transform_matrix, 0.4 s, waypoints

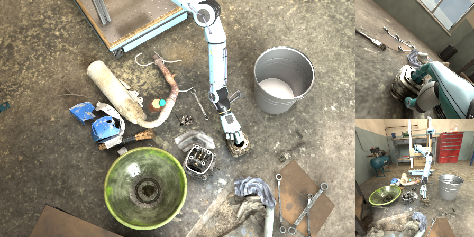R 1098 12 60, 37 -5 -93, 92 -14 37, 46, tips 15 16 124, 24 77 126, 6 77 125, -10 40 66, -21 39 60. Camera 1503 -501 1799, -34 17 -92, 54 84 -4
matrix: 0.150 0.917 0.371 1.098 0.989 -0.140 -0.054 0.012 0.003 0.375 -0.927 0.060; gripper: 0.046; thumb: 0.015 0.016 0.124; index: 0.024 0.077 0.126; middle: 0.006 0.077 0.125; ring: -0.010 0.040 0.066; little: -0.021 0.039 0.060

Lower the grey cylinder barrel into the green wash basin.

matrix: 0.149 0.916 0.372 1.098 0.989 -0.139 -0.054 0.012 0.003 0.376 -0.927 0.040
